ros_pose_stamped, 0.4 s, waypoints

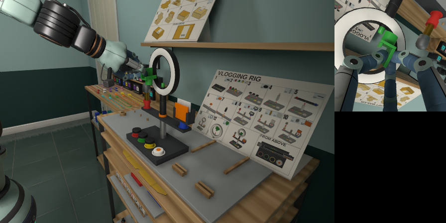R 412 81 1108, 79 38 -49, -44 90 -1, 2, tips 0 -12 147, 6 4 146, -6 4 146. Base. Camera 306 -504 1195, 30 89 -35, 95 -32 1
pose: {position: {x: 0.4117, y: 0.0812, z: 1.1085}, orientation: {x: -0.197, y: 0.841, z: 0.108, w: 0.492}}
gripper: {position: 0.0015}
thumb: {thumb_x: 0.0000, thumb_y: -0.0116, thumb_z: 0.1473}
index: {index_x: 0.0065, index_y: 0.0037, index_z: 0.1464}
middle: {middle_x: -0.0061, middle_y: 0.0038, middle_z: 0.1458}
base: {forward: 0.0000, left: 0.0000, turn_left: 0.000}

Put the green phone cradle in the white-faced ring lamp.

pose: {position: {x: 0.4210, y: 0.0740, z: 1.1129}, orientation: {x: -0.212, y: 0.838, z: 0.116, w: 0.490}}
gripper: {position: 0.0000}
thumb: {thumb_x: 0.0000, thumb_y: 0.0046, thumb_z: 0.1383}
index: {index_x: -0.0017, index_y: -0.0080, index_z: 0.1394}
middle: {middle_x: 0.0040, middle_y: -0.0098, middle_z: 0.1368}
base: {forward: 0.0000, left: -0.0001, turn_left: 0.000}
